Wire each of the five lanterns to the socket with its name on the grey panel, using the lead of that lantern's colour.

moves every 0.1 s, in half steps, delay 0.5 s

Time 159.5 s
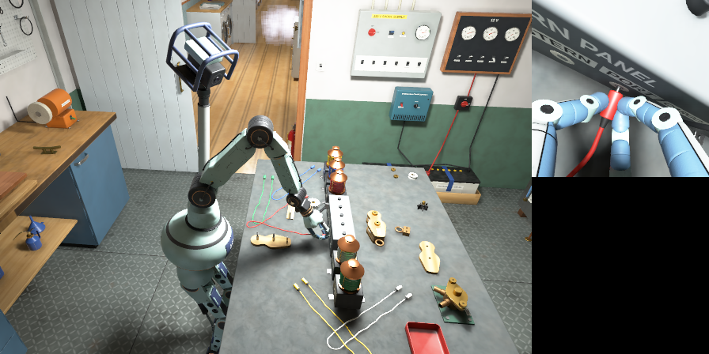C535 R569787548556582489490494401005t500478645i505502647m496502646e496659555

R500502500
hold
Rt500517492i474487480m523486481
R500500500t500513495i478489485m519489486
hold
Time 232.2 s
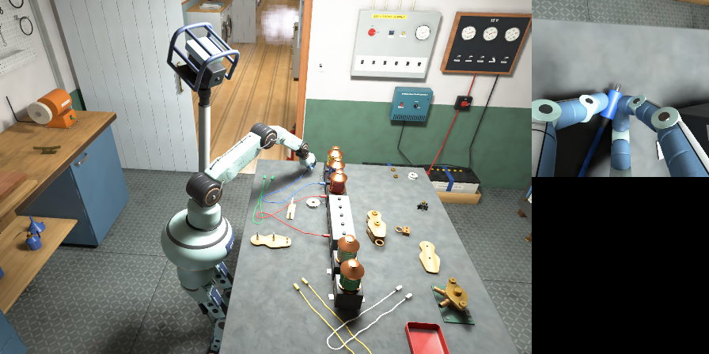C535 R570790700538581544579495439006t500478645i507501648m497502646e498697617

R488366477510500493500t500519491i471486476m525486479
R487366478511502490500i471486477
R486368476513502489500
R486370471514502488500t500516493i474488480m522487483
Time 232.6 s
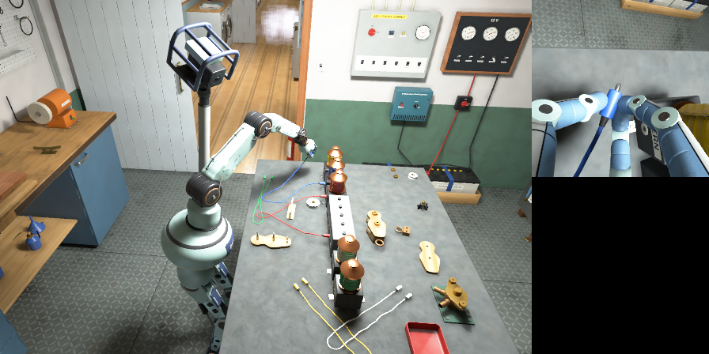C535 R568763697542577548579494439006t500477645i507501648m497502646e492679610

R487372464513502487500t500512495i478490485m518490487
R488372453513504487500
R488378444513504489500
R489386432513506489500t500513495
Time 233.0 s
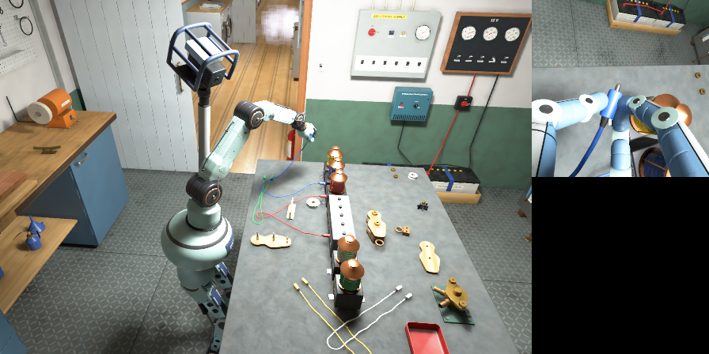C535 R565734692548569554578494438006t500477645i507501648m497502646e483662599

R488392421513508489500
R487398411513510489500
R490406402510512488500t500514494i476489483m519489485
R490416398510514488500
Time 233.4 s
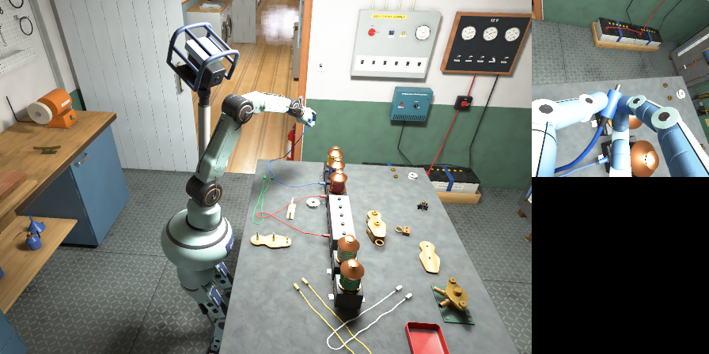C535 R562705682556558559576493436006t500477645i507501648m496502646e472649586

R491420391510516488500t500516493i474488481m521488483
R491426386510516488500t500518491i472487478m523487480
R491430382510518488500t500519491i471486477m524486479
R492442381510520488500
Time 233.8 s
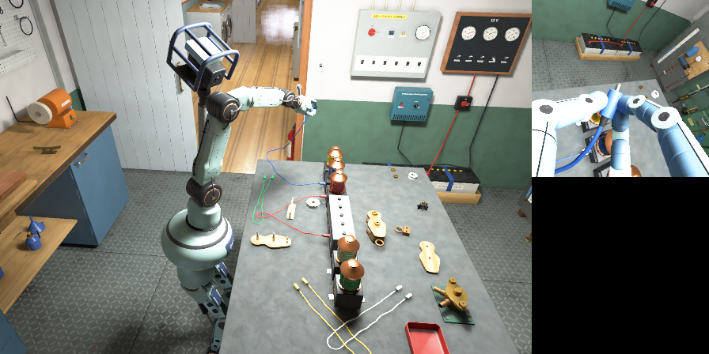C535 R560682664564547561571493430006t500477646i507501648m496502646e459641570

R494452376508522489500m524486480
R492470368505526491500
R493488365503528492500
R495510364502530495500
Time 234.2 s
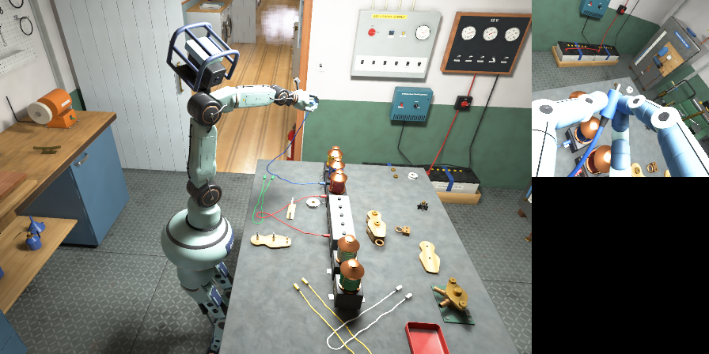C535 R557664640574536556562493422006t500477645i507501648m497502646e444637555

R499532367500530500500
R500552370497530504500
R501564377496530506500
R502576378495530509500
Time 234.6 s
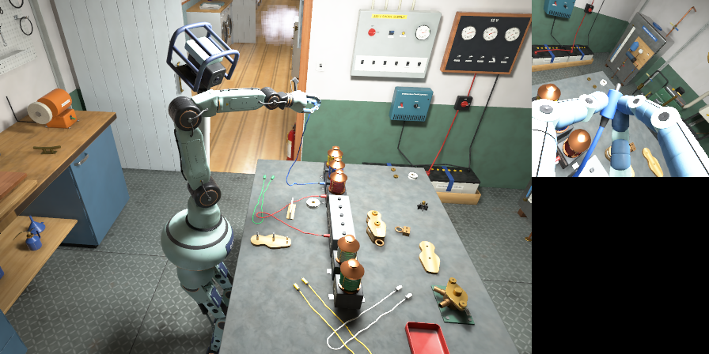C535 R556655613586527544548494412006t500477645i507501648m497502646e427638547

R502578387496528511500
R501582394495526513500
R503574411496522511500
R503548443497514508500
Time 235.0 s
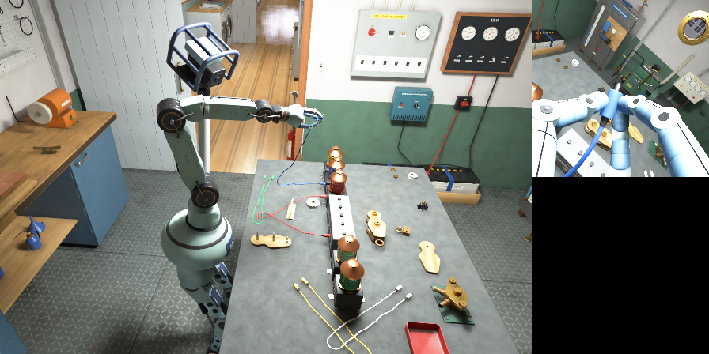C535 R555663585593526525528493404006t500477645i507501648m497502646e414639547

R502524472498508505500
R501532470499508507500t500516493i474488480m522487483
R501554457500512509500t500512495i478490485m517490487
R501582444498514514500
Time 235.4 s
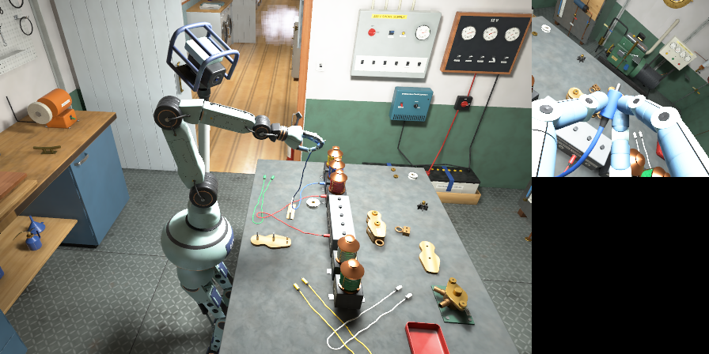C535 R555680563594534506509492401006t500477645i507501648m497502646e412640553

R501606435499516521500t500513495m518490487
R501620439502514521500t500514494i477489483m519489485
R502626450503512523500t500516493i474488481m521488483
R501632462504510527500t500515494i476489483m520489485
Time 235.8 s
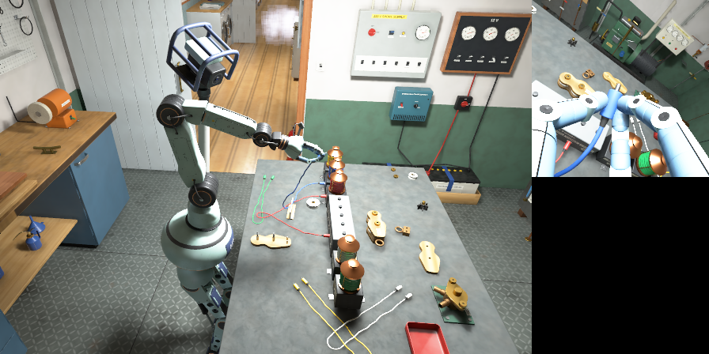C535 R555688555592538499503492400006t500477645i507501648m497502646e414639556

R500632473504508527500t500514494m519489485
R499634480504506527500t500516493i474488481m521488483
R502634486506504526500t500514494i476489483m520489485
R505632488505504524500m519489485
